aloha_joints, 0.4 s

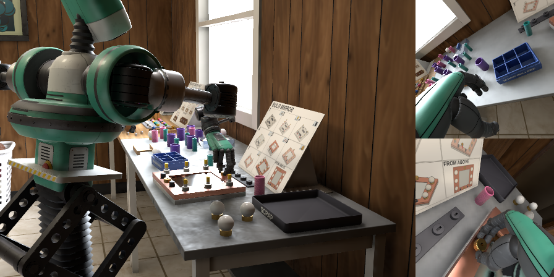R joints 88 12 -97 67 73 -113 160, 525 -105 815, -1 1 -100, -26 -97 0, 19, tips 13 27 125, 24 62 126, 6 61 125, -10 43 56, -22 41 51. L joints 96 99 -94 126 73 -49 23, 441 358 915, 1 0 -100, -98 17 -1, 61, tips 15 -9 125, 24 -85 125, 6 -84 125, -10 -41 66, -21 -39 60. Torso joints 226. Base. Camera -627 -1108 1222, 72 67 -19, 68 -73 -1
[1.682, 1.730, -1.644, 2.202, 1.274, -0.861, 0.399, 0.63, 0.015, -0.009, 0.125, 0.024, -0.085, 0.125, 0.006, -0.084, 0.125, -0.010, -0.041, 0.066, -0.021, -0.039, 0.060, 1.531, 0.204, -1.693, 1.165, 1.266, -1.966, 2.797, 0.20, 0.013, 0.027, 0.125, 0.024, 0.062, 0.126, 0.006, 0.061, 0.125, -0.010, 0.043, 0.056, -0.022, 0.041, 0.051, 0.226, 0.000, 0.000, 0.000]

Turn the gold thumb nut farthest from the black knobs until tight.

[1.682, 1.730, -1.643, 2.203, 1.273, -0.862, 0.401, 0.63, 0.015, -0.009, 0.125, 0.024, -0.085, 0.125, 0.006, -0.085, 0.126, -0.010, -0.041, 0.066, -0.021, -0.039, 0.060, 1.644, 0.310, -1.851, 1.456, 1.159, -1.792, 2.502, 0.34, 0.014, 0.022, 0.125, 0.024, 0.070, 0.126, 0.006, 0.070, 0.125, -0.010, 0.042, 0.059, -0.022, 0.041, 0.053, 0.226, 0.000, 0.000, 0.000]
